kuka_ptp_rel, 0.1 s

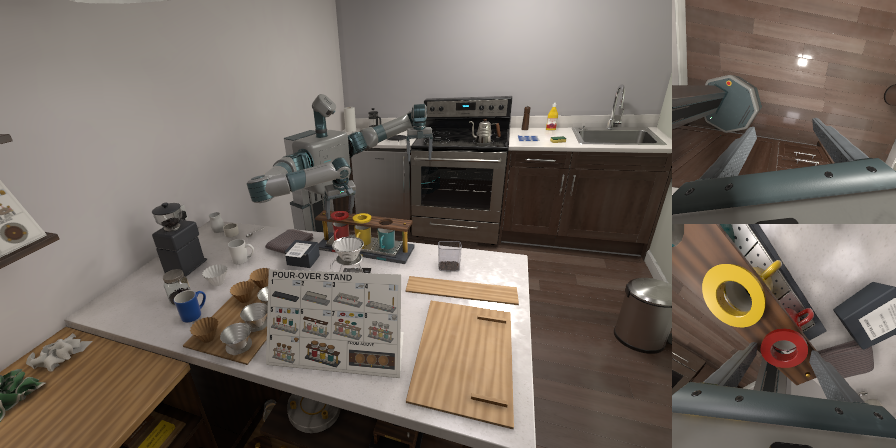R joints 101 58 -90 120 -60 96 90, 426 -264 173, -31 14 -94, -42 -91 0, 98. L joints 119 76 -91 128 113 -106 7, 401 401 247, 0 0 -100, 75 66 0, 104. Torso joints 729. Base. Camera 1628 -1341 923, -67 59 -45, 69 72 -10

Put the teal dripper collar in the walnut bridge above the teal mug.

R: PTP_REL {A1 0.70, A2 1.25, A3 0.48, A4 -0.70, A5 -0.08, A6 1.63, A7 -1.40}
